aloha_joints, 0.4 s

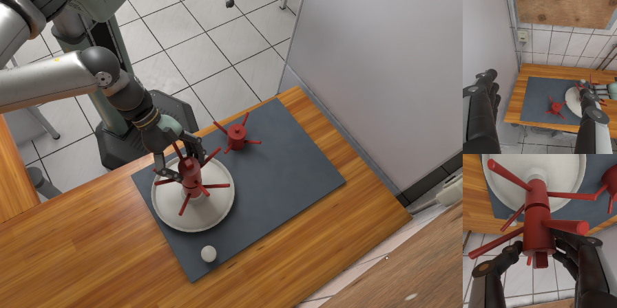R joints 124 78 -115 130 -72 -22 57, 536 -381 1072, 61 -9 -79, 15 99 0, 48, tips 0 -35 145, 23 24 146, 0 31 146, -23 27 146. L joints 141 33 -101 132 -56 -21 -104, 526 -16 1313, 79 -44 -42, -49 -87 -1, 126, tips 0 76 145, 23 -74 147, 0 -74 147, -23 -74 147. Torso joints 756. Base. Camera 757 -650 1846, -16 40 -90, 89 45 4
[2.460, 0.573, -1.760, 2.308, -0.983, -0.359, -1.813, 1.00, 0.000, 0.076, 0.145, 0.023, -0.074, 0.147, 0.000, -0.074, 0.147, -0.023, -0.074, 0.147, 2.156, 1.354, -2.009, 2.265, -1.248, -0.386, 0.994, 0.38, 0.000, -0.035, 0.145, 0.023, 0.024, 0.146, 0.000, 0.031, 0.146, -0.023, 0.027, 0.146, 0.756, 0.000, 0.000, 0.000]

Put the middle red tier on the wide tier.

[2.460, 0.573, -1.760, 2.308, -0.983, -0.359, -1.813, 1.00, 0.000, 0.076, 0.145, 0.023, -0.074, 0.147, 0.000, -0.074, 0.147, -0.023, -0.074, 0.147, 2.132, 1.356, -2.017, 2.264, -1.224, -0.409, 0.985, 0.27, 0.000, -0.020, 0.141, 0.023, 0.017, 0.145, 0.000, 0.023, 0.145, -0.023, 0.020, 0.145, 0.756, 0.000, 0.000, 0.000]
